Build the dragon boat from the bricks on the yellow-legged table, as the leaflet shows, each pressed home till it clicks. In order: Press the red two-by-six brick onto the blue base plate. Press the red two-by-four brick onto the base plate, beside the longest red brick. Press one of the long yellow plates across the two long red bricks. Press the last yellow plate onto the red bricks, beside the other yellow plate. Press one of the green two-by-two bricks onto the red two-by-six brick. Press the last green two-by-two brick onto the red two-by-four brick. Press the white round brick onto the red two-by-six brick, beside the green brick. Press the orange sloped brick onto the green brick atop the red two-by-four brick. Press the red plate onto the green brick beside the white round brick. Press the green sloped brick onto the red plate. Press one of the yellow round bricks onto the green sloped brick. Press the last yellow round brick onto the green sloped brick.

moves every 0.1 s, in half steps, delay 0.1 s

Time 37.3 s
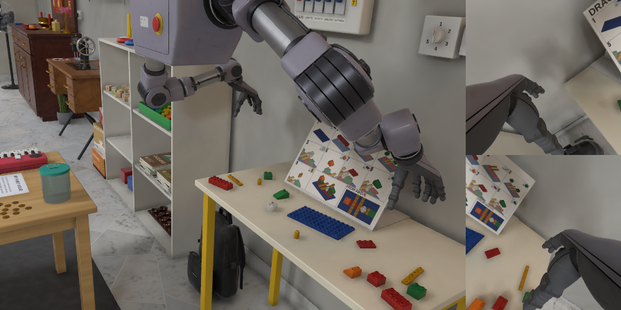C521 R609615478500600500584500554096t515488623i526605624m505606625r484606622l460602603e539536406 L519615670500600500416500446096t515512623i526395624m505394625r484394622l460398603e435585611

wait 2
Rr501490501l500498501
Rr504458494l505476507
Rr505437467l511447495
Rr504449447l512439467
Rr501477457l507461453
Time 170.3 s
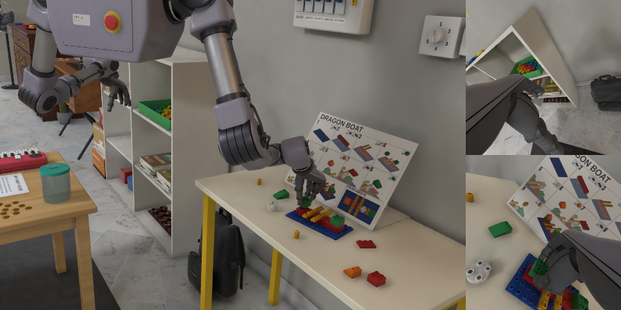C521 R564655556500600500568500573025t515526624i522567625m505566625r488543556l472540551e508581472 L388615672500600500461500408096t515512623i526395624m505394625r484394622l460398603e351585575

R498510500502500500500
R500506500
R500506498
R500506500
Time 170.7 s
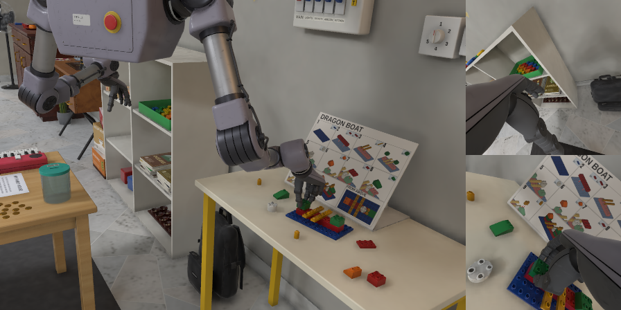C521 R564657556500600501568500573025t515526624i522567625m505566625r488543556l472540551e507582472 L388615672500600500461500408096t515512623i526395624m505394625r484394622l460398603e351585575

R500508498
R498512498
R498516498
R498516496
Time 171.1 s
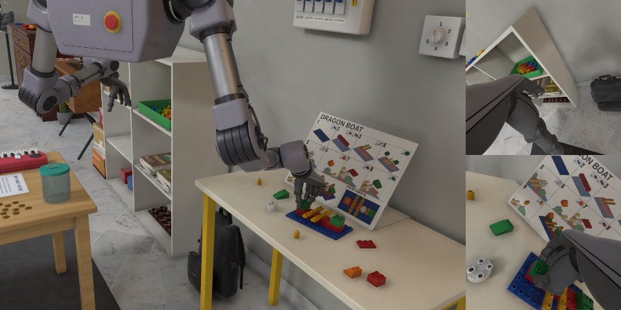C521 R564658556500600501568499573025t515526624i522567625m505566625r488543556l472540551e507582473 L388615672500600500461500408096t515512623i526395624m505394625r484394622l460398603e351585575

R496516496
R496518494498500500500
hold
hold
R498510496
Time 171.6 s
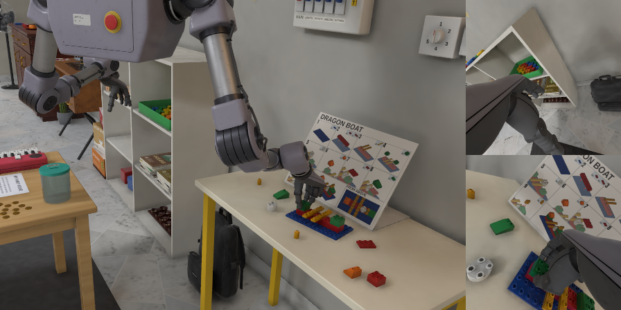C521 R564658556500600501568499573025t515526624i522567625m505566625r488543556l472540551e506582473 L388615672500600500461500408096t515512623i526395624m505394625r484394622l460398603e351585575

R498502498
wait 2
R500502498t503527491i499487496m500486495
R500500498t501510498i500496499m500495499
Rt500499500i500501500m500501500
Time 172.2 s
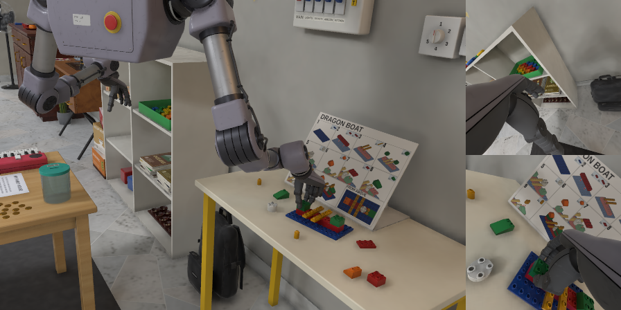C521 R564658556500600501568500573026t515526624i522567625m505566625r488543556l472540551e507582473 L388615672500600500461500408096t515512623i526395624m505394625r484394622l460398603e351585575

hold
R500500500i500501500
R500494500t500500499m500501500
R500474500t500498500i500503500m500503500
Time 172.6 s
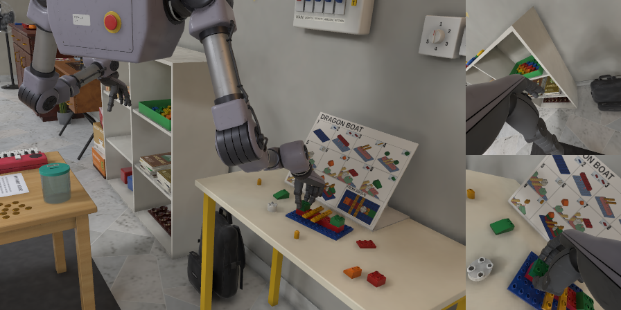C521 R564658556500600500568500573030t515524624i522569625m505568625r488543556l472540551e507582473 L388615672500600500461500408096t515512623i526395624m505394625r484394622l460398603e351585575

R494456502t500494500i501506500m500507500r500499503l500499502
R461462512t500491500i501509500m500509500r500498506l500499504
R423482523t500491500i501510500m500510500r500498508l500499504
R402504530i501506500m500506500l500499505
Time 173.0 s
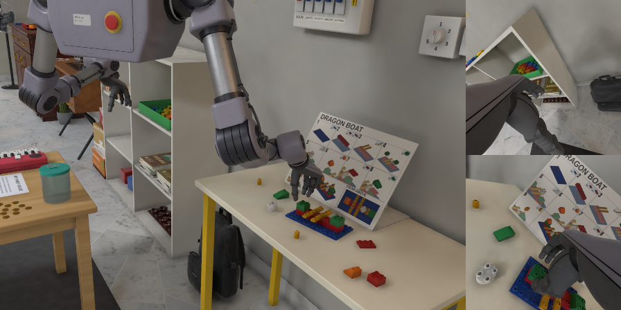C521 R559650557500600500568500573044t515517624i523576625m505576625r488541560l472539554e506581470 L388615671500600500461500408096t515512623i526395624m505394625r484394622l460398603e351585575

R408518530r500500504l500499504
R433526522l500499504
R457530513r500500502l500499502
R480520505
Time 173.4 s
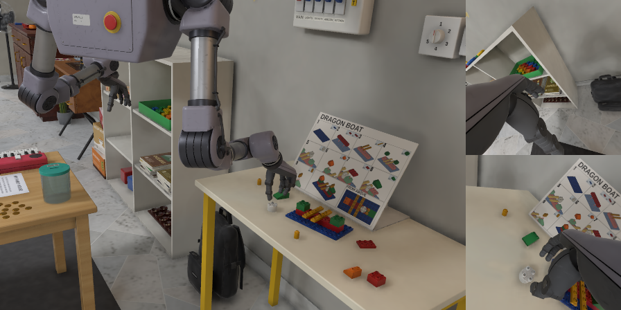C521 R541654563500600500568500573053t515513624i524580625m505580625r489541565l473538559e486587476 L388614672500600500461500408096t515512623i526395624m505394625r484394622l460398603e351585575

R494508502t500501500
hold
hold
R502512500t500502500i500498500m500498500
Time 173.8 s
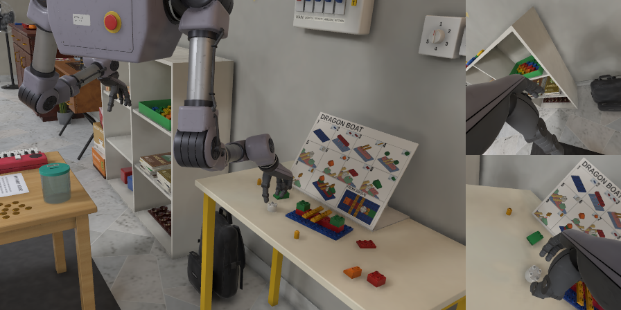C521 R540656563500600500568500573052t515513624i524580625m505580625r489540566l473538559e483587478 L388615672500600500461500408096t515512623i526395624m505394625r484394622l460398603e351585575

R502524500t500505500i500495500m500495500
R502530500t500508500i499492500m500491500
R500528500t500511500i499490500m500490500
R500522500t500511500i499489500m500489500
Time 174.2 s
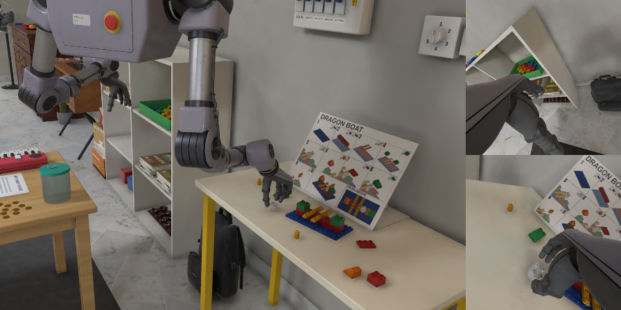C521 R540661563500600500568500573040t515519624i523574625m505574625r489540566l473538559e483588479 L388615672500600500461500408096t515512623i526395624m505394625r484394622l460398603e351585575

R500514500t500510500i499490500m500495500
R500508500t500502500i500495500m500495500
R500506498t501505499i500497499m500497499
R500504498t502519494i499491497m500491496r500500497l500500498
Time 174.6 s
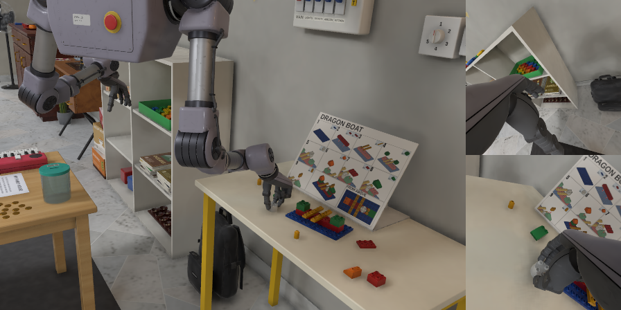C521 R540664563500600501568500573027t514525625i522567626m505566626r489540566l473538559e483588480 L388615672500600500461500408096t515512623i526395624m505394625r484394622l460398603e351585575

Rt504533487i499485494m500485493
Rt504534486i499484494m500484493r500500497l500500497
Rt504535486i498481494m500483493r500500497
Rt504534486l500500498
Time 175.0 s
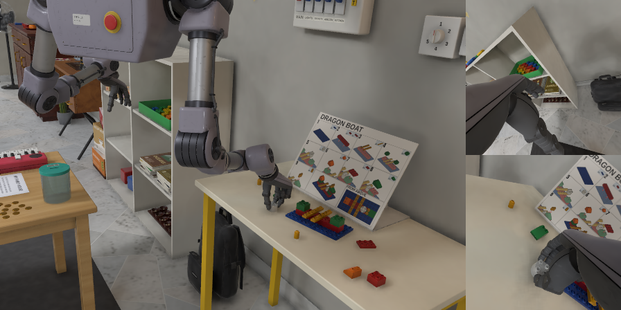C521 R540664563500600500568500573023t515527624i522566625m505566625r489540563l473538557e483588480 L388615672500600500461500408096t515512623i526395624m505394625r484394622l460398603e351585575

Rr500500497l500500498
Rt505533486i499482494r500500497l500500498
Rt504532487i499483494m500484493l500500498
R502496498t504529489i499484495m500485494r500501497l500501498
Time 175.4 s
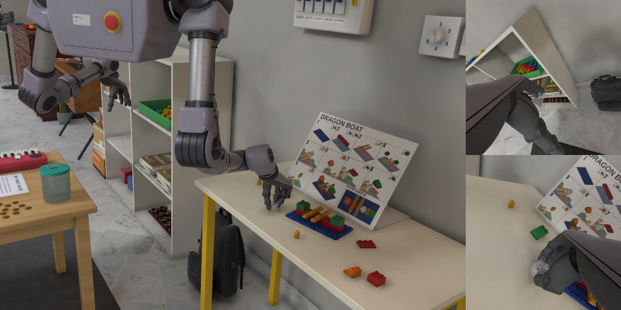C521 R540664563500600500568500573023t514527624i522566625m505566625r489540559l473538554e483588480 L388615672500600500461500408096t515512623i526395624m505394625r484394622l460398603e351585575

R506470496t504528489l500501498
R517440491t504528490i499485495m500486494l500501498
R546422473t504527490r500501499
R577424453m500486495l500501499
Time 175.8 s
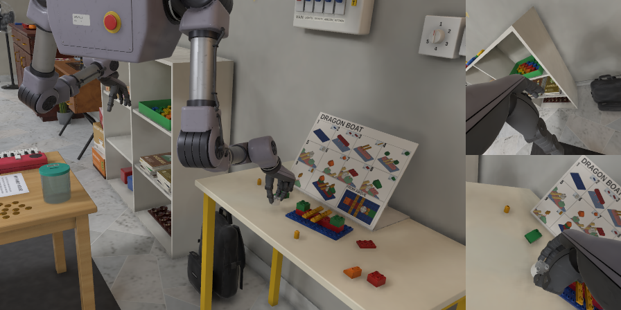C521 R543655562500600501568500573024t515527624i522566625m505566625r488541557l473539552e485587477 L388614672500600500461500408096t515512623i526395624m505394625r484394622l460398603e351585575

R598444440t503526491m500487495r500501499
R608468435
R610494433
R606516435
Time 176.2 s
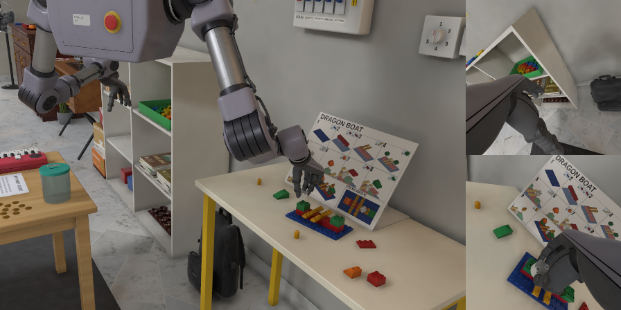C521 R564645549500600500568500573024t515527624i522566625m505566625r488543556l472539551e511574461 L388615672500600500461500408096t515512623i526395624m505394625r484394622l460398603e351585575

R579536453
R548546473500502500500
R519538489
R504520496
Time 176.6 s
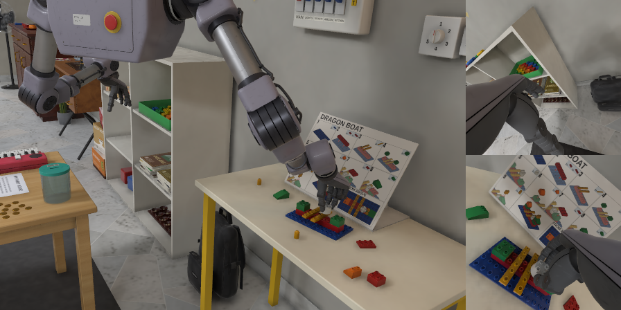C521 R579653540499600500569500573024t515527624i522566625m505566625r488543556l472539551e524566460 L388615672500600500461500408096t515512623i526395624m505394625r484394622l460398603e351585575

hold
hold
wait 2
R500500500
R504502498
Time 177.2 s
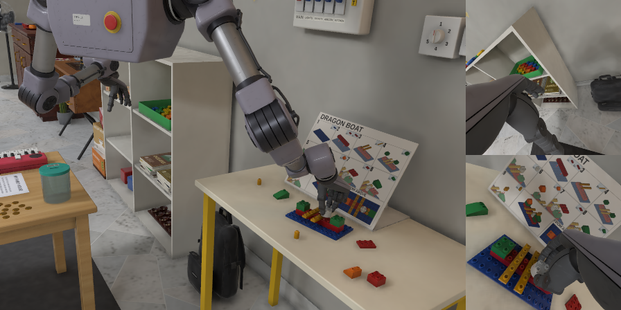C521 R579654540499600500569500573024t515527624i522566625m505566625r488543556l472539551e522568461 L388615672500600500461500408096t515512623i526395624m505394625r484394622l460398603e351585575

R510502493500498498500
R509504491
R506506494
R502510498
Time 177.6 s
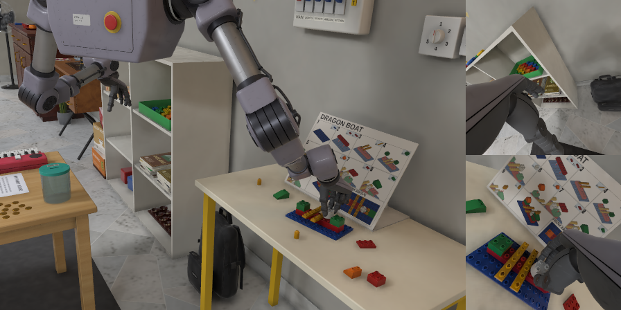C521 R580655538500600500568500573024t515527624i522566625m505566625r488543556l472539551e523568461 L388615672500600500461500408096t515512623i526395624m505394625r484394622l460398603e351585575

R500510500
R500508500
R500506500
hold
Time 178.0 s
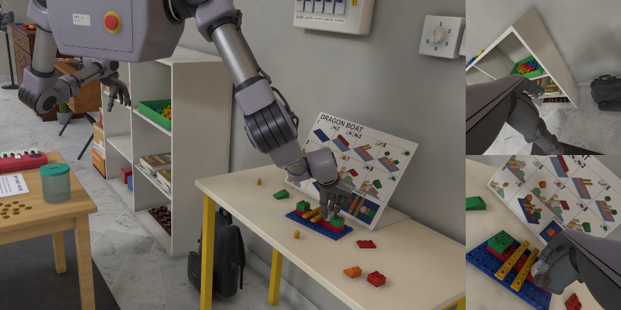C521 R580657538500600500568500573024t515527624i522566625m505565625r488543556l472539551e522569462 L388615672500600500461500408096t515512623i526395624m505394625r484394622l460398603e351585575

Rt503527490l500501499
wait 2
R498508500t504529489i499485495m500486494
R498514498
R498516496
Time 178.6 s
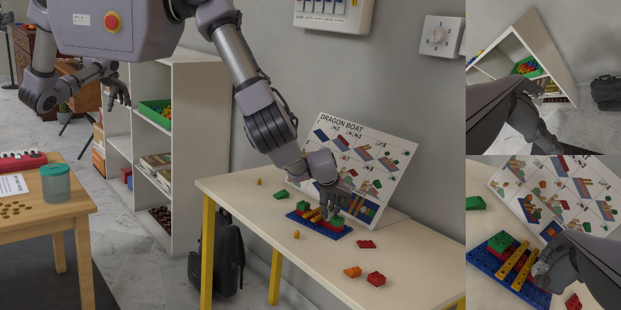C521 R580657538500600500568499573024t515527624i522566625m505565625r488543556l472540550e522569463 L388615672500600500461500408096t515512623i526395624m505394625r484394622l460398603e351585575

R496516496498500500500t504531488i499484495m500485494
R496516496t504532488
R494520494498500500500t504533487i499484495
R494520494i499483495m500485494
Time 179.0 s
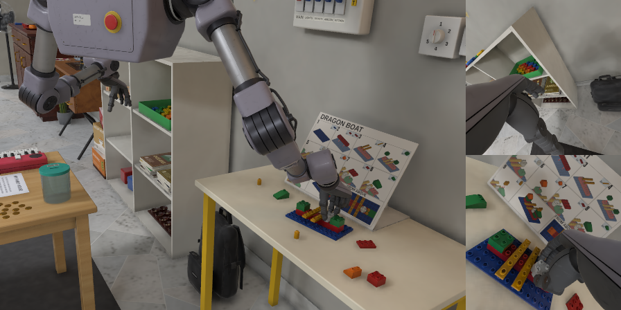C521 R580658538501600500568499574023t515527624i522565625m505565624r488543556l472540550e521570463 L388615672500600500461500408096t515512623i526395624m505394625r484394622l460398603e351585575

R494518494
R496510496
R498502498
R498502498500500502500
Rt504531488i499484494
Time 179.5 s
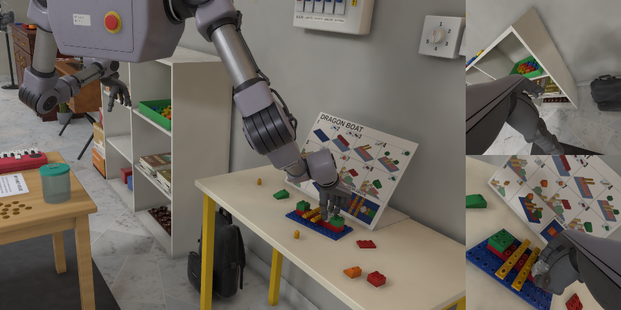C521 R580658538501600500568500574023t514527624i522566625m505565625r488543556l472540550e521570463 L388615672500600500461500408096t515512623i526395624m505394625r484394622l460398603e351585575

Rt504530489i499484495m500485494
Rt503529490i499485495m500486494
R498502500t502522493i499489497m500489496
Rt501508498i500496499m500496499
R498500500t500499500i500501500m500501500
hold
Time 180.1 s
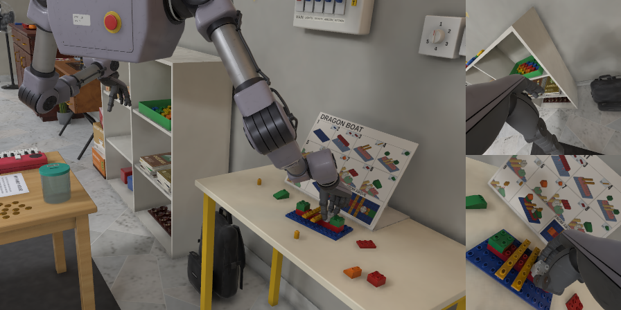C521 R580657538500600500568500574025t514526624i522566625m505565625r488543556l472540550e522570463 L388615672500600500461500408096t515512623i526395624m505394625r484394622l460398603e351585575

R500500498i500501500m500501500
Rt500500499
R500494500t500498500i500503500m500503500
R500476500t500494500i501507500m500507500r500499503l500499503
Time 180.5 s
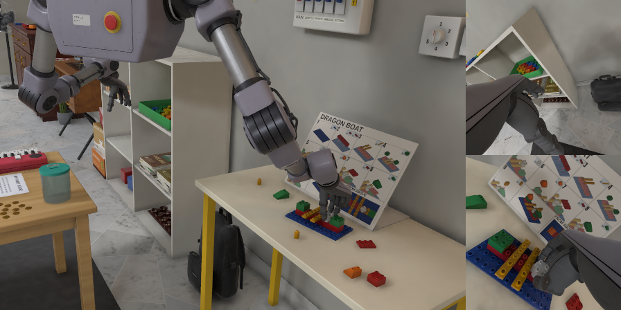C521 R580657538500600500568500574029t514524624i522568626m505567625r488543556l472540550e522569463 L388615672500600500461500408096t515512623i526395624m505394625r484394622l460398603e351585575

R502452500r500498506l501498505
R502428498t501497500i500503500m500504500r500498508l501497506
R502416500t501500500m500501500l500498505
R500432500r500500504l500499504
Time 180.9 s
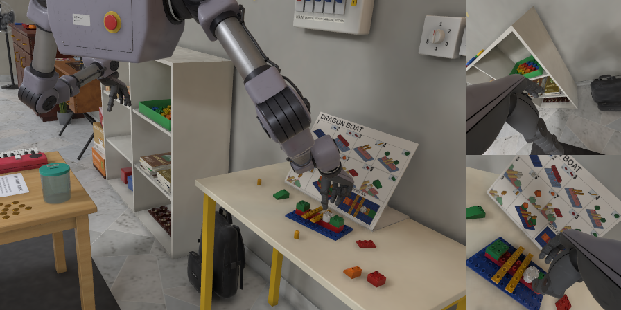C521 R580645538500600500568500574040t515519624i523574626m505574625r489540562l473538556e528561458 L388615672500600500461500408096t515512623i526395624m505394625r484394622l460398603e351585575

R500458502
R498482502r500500502
R498496500
Rl500500501
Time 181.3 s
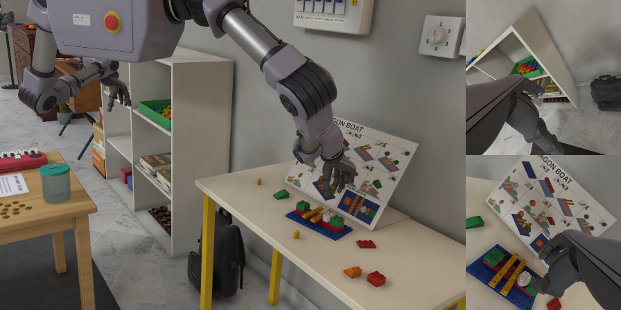C521 R580637538500600500568500574039t515520624i523574626m505574625r489540566l473537559e538548455 L388615672500600500461500408096t515512623i526395624m505394625r484394622l460398603e351585575

hold
B500499499
B499492496
B498479490
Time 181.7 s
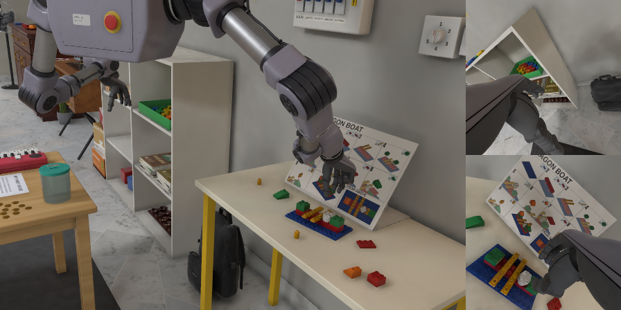C521 R580638538500600500568500573039t515520624i523573626m505574625r489540566l473537560e538547455 L388614672500600500461500408096t515512623i526395624m505394625r484394622l460398603e351585575

B497464484
B495452478
B494444474
B494442472
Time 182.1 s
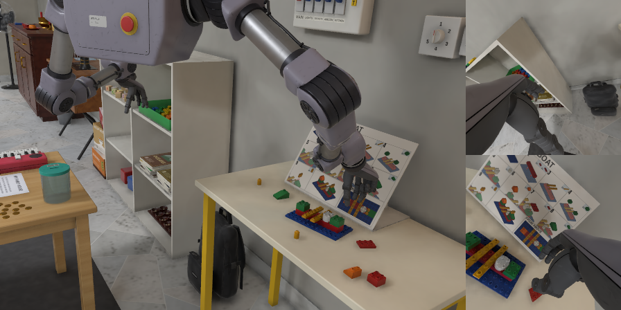C521 R596638522500600500572500570039t515520624i523573626m505574625r489540566l473537560e547548443 L411614666500600500456500410096t515512623i526395624m505394625r484394622l460398603e366585572

B494443473
B495449476
B496460481
B497474488
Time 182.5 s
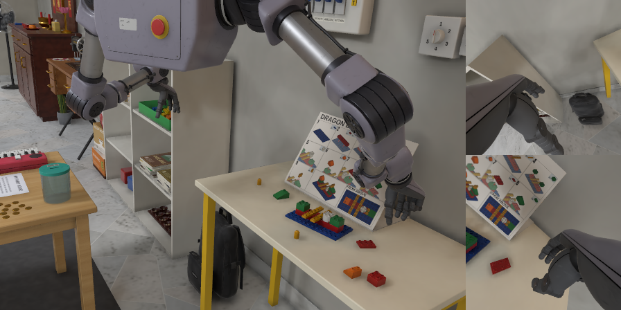C521 R614637499500600500576500565039t515520624i523573626m505574625r489540566l473537560e561547422 L440615656500600500450500413096t515512623i526395624m505394625r484394622l460398603e391585565

B499489495
hold
hold
hold
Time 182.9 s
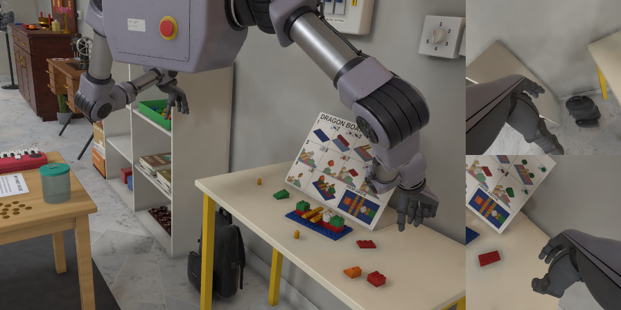C521 R620638492500600500578500563039t515520624i523573626m505574625r489540566l473537560e565547416 L449615652500600500448500415096t515512623i526395624m505394625r484394622l460398603e399585562

hold
hold
hold
R496498498500484500500t500499500i500502500m500502500
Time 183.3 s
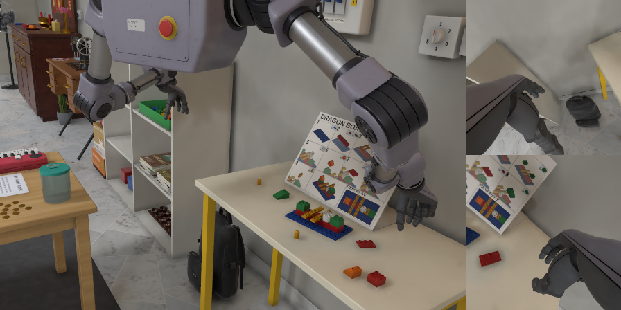C521 R619638492500600500578500563039t515520624i523573626m505574625r489540566l473537560e565547416 L448615653500600500448500415096t515512623i526395624m505394625r484394622l460398603e398585562

R492496497500468500500t500495500i501505500m500505500
R492496495500454500500t500494500i501507500m500506500
R488498495500444500500
R488500495500444500500i500502500
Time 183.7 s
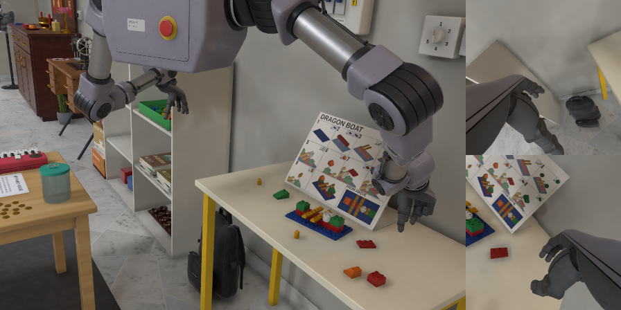C521 R617637491500600500559500581049t515515624i523579626m505579625r489540566l473537560e569541416 L448615652500600500448500415096t515512623i526395624m505394625r484394622l460398603e398585562

R488500495500446500500m500501500
R490500497500458500500
R494500496500472500500
R496500498500484502500
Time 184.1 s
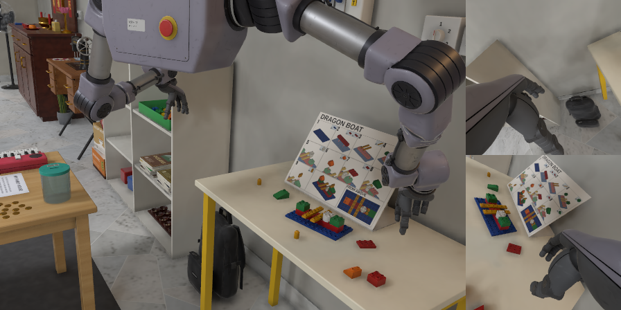C521 R615637490501600500527500596051t515514624i523580626m505580625r489540566l473537560e577533418 L449615652500600500448500415096t515512623i526395624m505394625r484394622l460398603e398585562

R496500498500486502500
R496500498498488500500
R498500498498488500500
R498502498500486500500
